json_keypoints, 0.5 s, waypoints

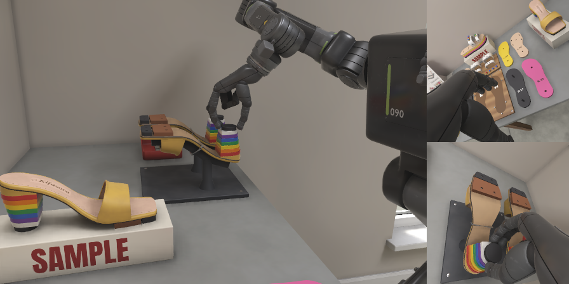R 404 -215 165, 1 -2 -100, 81 -58 2, 34, tips 15 22 125, 25 71 126, 6 71 126, -9 41 57, -22 40 53. L 325 265 315, 0 0 -100, -100 0 0, 96, tips 15 12 123, 21 -106 124, 4 -106 125, -13 -107 122, -28 -104 102. Base. Camera 708 535 343, -32 -91 -27, -94 33 1
{"right": {"points": [402.7, -213.5, 285.3, 382.2, -199.6, 164.8, 426.3, -231.0, 165.9], "thumb": [14.5, 21.7, 124.6], "index": [24.6, 70.7, 126.1], "middle": [6.3, 71.0, 125.8], "ring": [-9.1, 41.0, 57.1], "little": [-21.8, 40.1, 52.5]}, "left": {"points": [325.6, 265.2, 435.4, 267.3, 265.0, 315.5, 383.3, 265.1, 315.2], "thumb": [15.1, 12.0, 123.1], "index": [21.1, -105.7, 124.2], "middle": [4.0, -106.2, 125.3], "ring": [-12.5, -106.9, 121.5], "little": [-28.1, -104.4, 102.2]}, "base": [0.0, 0.0, 0.000]}

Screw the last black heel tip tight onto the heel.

{"right": {"points": [401.9, -217.5, 285.2, 374.4, -228.9, 164.7, 433.1, -204.7, 165.7], "thumb": [14.7, 17.7, 124.6], "index": [23.6, 75.9, 126.0], "middle": [6.3, 75.9, 125.8], "ring": [-10.1, 39.7, 62.5], "little": [-21.9, 40.1, 56.8]}, "left": {"points": [325.0, 264.5, 435.5, 266.7, 264.2, 315.6, 382.7, 264.3, 315.3]}, "base": [-0.1, 0.0, 0.000]}
